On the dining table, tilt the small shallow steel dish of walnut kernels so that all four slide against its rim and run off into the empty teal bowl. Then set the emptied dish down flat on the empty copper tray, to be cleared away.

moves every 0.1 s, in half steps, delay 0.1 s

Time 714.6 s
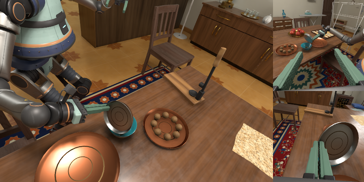C543 R491614345572546552562492422002e389607348 L484561467496523403402482500080e445590564

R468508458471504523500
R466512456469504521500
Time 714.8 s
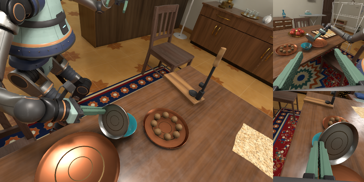C543 R487615340568557546562489422002e387602345 L484561467496523403402482500080e445590564

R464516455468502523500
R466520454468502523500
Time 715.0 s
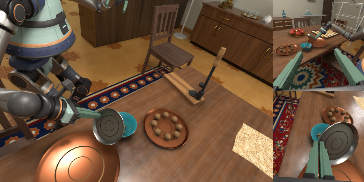C543 R483617334561571535562484423002e385598342 L484561467496523403402482500080e445590564

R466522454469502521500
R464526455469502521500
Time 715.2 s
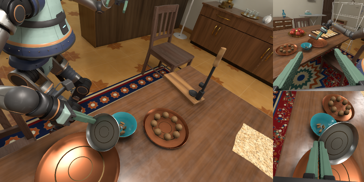C543 R480619330557577529563482424002e383594340 L484561467496523403402482500080e445590564

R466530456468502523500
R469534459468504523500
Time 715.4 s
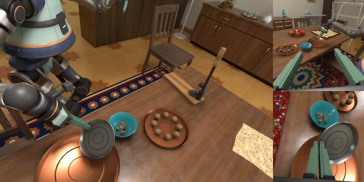C543 R475623324548586516564477427002e382591338 L484561467496523403402482500080e445590564

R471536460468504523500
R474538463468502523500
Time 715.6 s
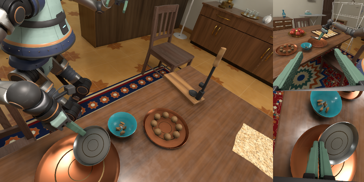C543 R472627320541591505565474429002e381589337 L484561467496523403402482500080e445590564

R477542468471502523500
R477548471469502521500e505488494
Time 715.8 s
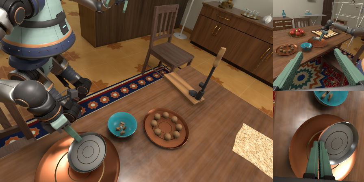C543 R470631317534594497567473431002e381586335 L484561467496523403402482500080e445590564

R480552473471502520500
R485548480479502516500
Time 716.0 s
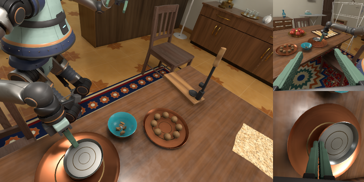C543 R467638314525595484569471434002e382585335 L484561467496523403402482500080e445590564

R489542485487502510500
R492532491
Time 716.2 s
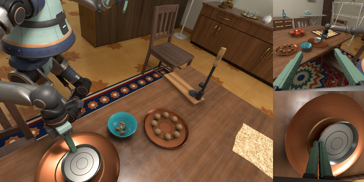C543 R466642313523595480570470435002e382584335 L484561467496523403402482500080e445590564

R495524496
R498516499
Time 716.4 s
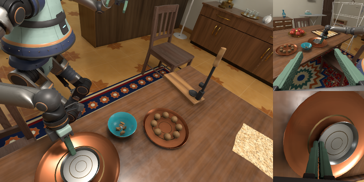C543 R466645312522595480570470435002e382585335 L484561467496523403402482500080e445590564

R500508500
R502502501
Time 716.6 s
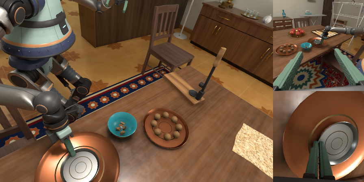C543 R466645312522595480569470435002e382586335 L484561468496523403402482500080e445590564

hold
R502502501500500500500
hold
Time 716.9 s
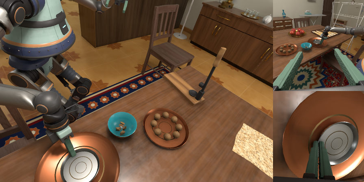C543 R466645312522595480569470435002e382586335 L484561468496523403402482500080e445590564

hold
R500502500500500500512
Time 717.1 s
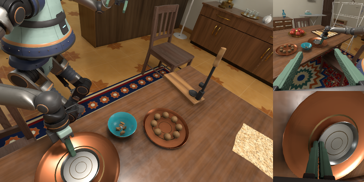C543 R466645312522595479569470435002e382586335 L484561468496523403402482500080e445590564

hold
hold
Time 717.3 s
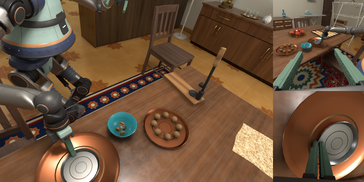C543 R466645312522595479569470435014e382586335 L484561468496523403402482500080e445590564

hold
R499500502
R497492503
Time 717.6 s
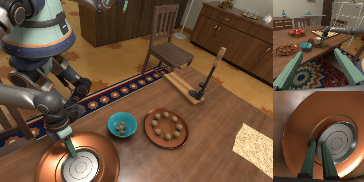C543 R466645312522595479569470435014e382586335 L484561468496523403402482500080e445590564

R495482503
R493462505498500499500
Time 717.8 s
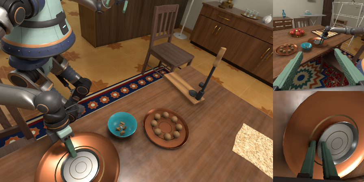C543 R466644313522595479569470435014e382585335 L484561467496523403402482500080e445590564

R492446506498500496540
R492430506494500492540
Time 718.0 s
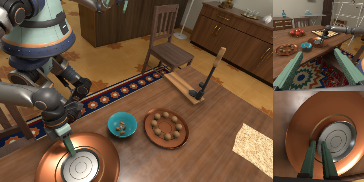C543 R465638313524595479569468435017e380584335 L484561467496523403402482500080e445590564

R492422506490500490540
R495426506490500490540
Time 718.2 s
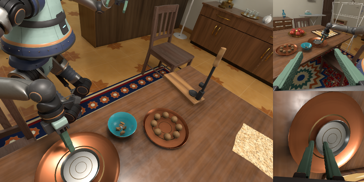C543 R464629314527593475568463436035e377584335 L484561468496523403402482500080e445590564

R496436505492500494540
R499456502497500497536
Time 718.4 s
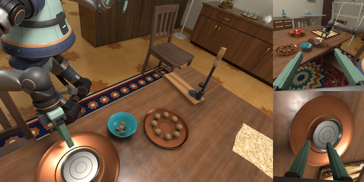C543 R463622315530591473567459438053e376584336 L484561468496523403402482500080e445590564

R500472500498500499500
hold
